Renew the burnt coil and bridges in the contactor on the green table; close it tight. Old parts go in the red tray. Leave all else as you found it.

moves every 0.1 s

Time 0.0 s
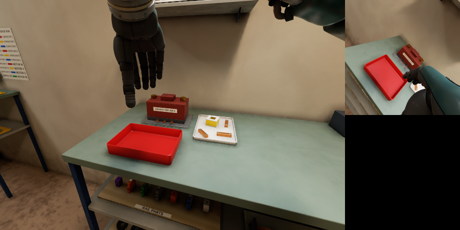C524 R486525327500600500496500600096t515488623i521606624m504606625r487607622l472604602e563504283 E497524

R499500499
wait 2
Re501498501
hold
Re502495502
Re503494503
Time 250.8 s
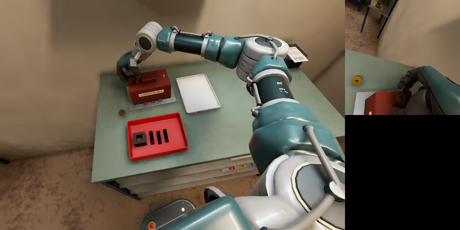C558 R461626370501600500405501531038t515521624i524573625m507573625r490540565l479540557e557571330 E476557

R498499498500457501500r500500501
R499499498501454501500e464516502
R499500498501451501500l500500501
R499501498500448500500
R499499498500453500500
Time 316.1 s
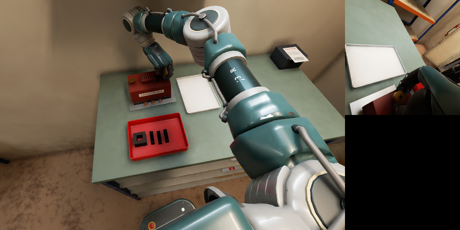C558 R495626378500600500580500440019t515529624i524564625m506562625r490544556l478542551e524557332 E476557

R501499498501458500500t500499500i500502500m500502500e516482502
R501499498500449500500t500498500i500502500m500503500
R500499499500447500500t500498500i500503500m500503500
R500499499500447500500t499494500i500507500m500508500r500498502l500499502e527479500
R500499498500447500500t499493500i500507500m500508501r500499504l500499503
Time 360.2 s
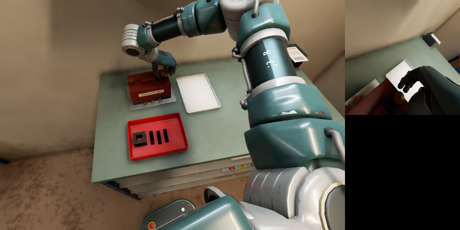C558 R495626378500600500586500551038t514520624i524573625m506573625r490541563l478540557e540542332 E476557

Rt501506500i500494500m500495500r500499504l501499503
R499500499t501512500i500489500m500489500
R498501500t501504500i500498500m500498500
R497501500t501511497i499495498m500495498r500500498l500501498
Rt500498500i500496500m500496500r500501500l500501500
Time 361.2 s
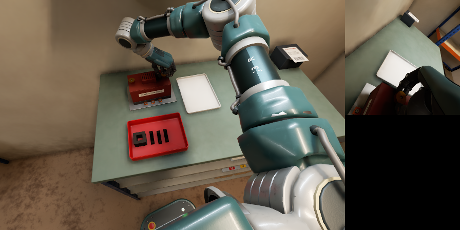C558 R495626379500600500599500512018t511531623i523563625m506564625r490540562l479540556e533547333 E476557

R501499498500554500500t508521493m500490496r500500497l500500498e472524498
R501498497500554500500t510520493i498490497m500489496l500500498
R500498497500542500500r500501497l500500498
R500498498500521500500t513521493l500501498
R500499497500506501500
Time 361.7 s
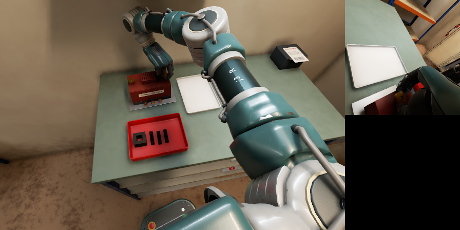C558 R495626378500600500578500438017t510531623i524561625m506564625r490541558l479540553e523557331 E476557

Rt512521493r500501498l500501498
hold
Rt507511497i499496499m500494498r500500499
Rt499500500i500501500m500499500r500499501l500500501
Rt500499500m500501500
Rt500499500i500502500m500502500r500500501
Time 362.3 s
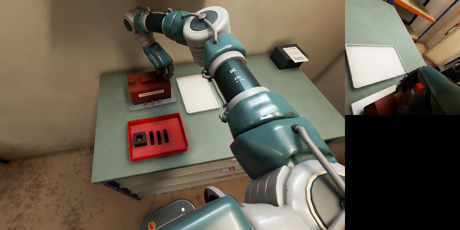C558 R495626378500600500578500438020t510529624i525563625m506565625r490541558l478541552e523557332 E476557

R499494498t501499500i500502500m500503500
R499485498500498500500t500498500i500502500m500503500
R499480497500491500500t502492500i499509500m500508500r500500502l501499502
R497482494501478500500t503487501i499515500m500513500r500500504l501499504e506480502
R494485491501466499500t504483501i499518500m500517500r500499503l500500503e510476500
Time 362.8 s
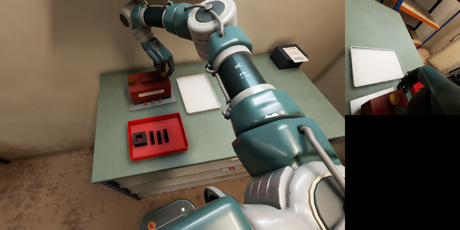C558 R495621378499600500584500445031t511524624i525569625m506571625r490541559l478541553e526551332 E476557

R491485489501457499500t503482500i499518500m500518500l500500503e514474499
R490486488500452500500t502483500i500516500m500515500r500500502e517475499
R490486487500450500500i500510500r500500502l500500502e520475498
R490487487500450499500e522478497
R488487486500450499500r500500502l500500501e523479496
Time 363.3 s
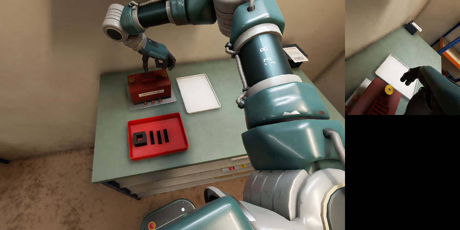C558 R489613372500600500594500534079t515500624i524594625m507594626r491541563l478540558e536537331 E476557

R487487485500451500500e526481495
R487486485500451500500r500500502e531483494
R487486484500450500500l501499502e532488494
R485485483500450500500e533490493
R482483480500451500500l500499501e531492492
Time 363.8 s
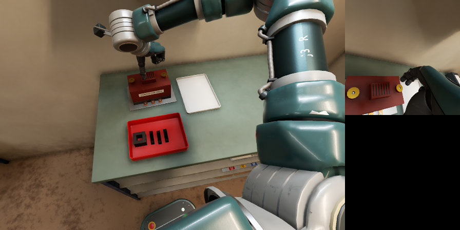C558 R482606365500600500529500596080t515499624i524594625m507594626r491540565l479539560e551529328 E476557

R479481477500453500500e528494492
R475480473500464500500e515492494
R471479469500480500500
R472484470500493500500
R479493478
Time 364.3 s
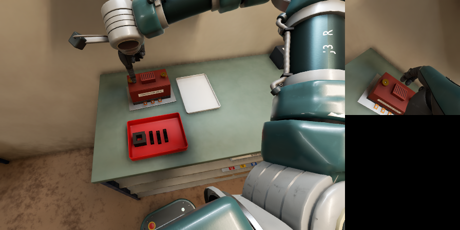C558 R468596351500600501477499597080t515499624i524594625m507594626r491540565l478539560e554524326 E476557

R489500487
R497501494
hold
hold
hold
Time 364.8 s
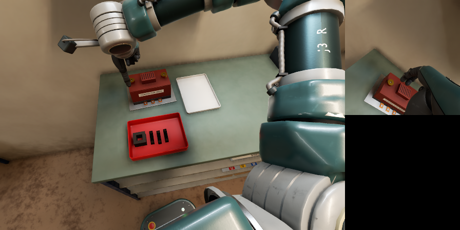C558 R466596348500600500477500597080t515499624i524594625m507594626r491540565l478539560e551523326 E476557

hold
hold
hold
hold
hold
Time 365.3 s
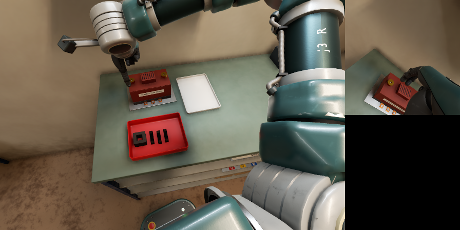C558 R466596348500600500477500597080t515499624i524594625m507594626r491540565l478539560e551523326 E476557

hold
hold
hold
hold
hold
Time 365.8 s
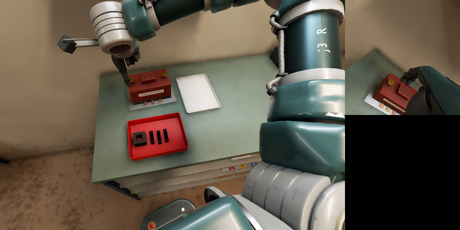C558 R466596348500600500477500597080t515499624i524594625m507594626r491540565l478539560e551523326 E476557

done
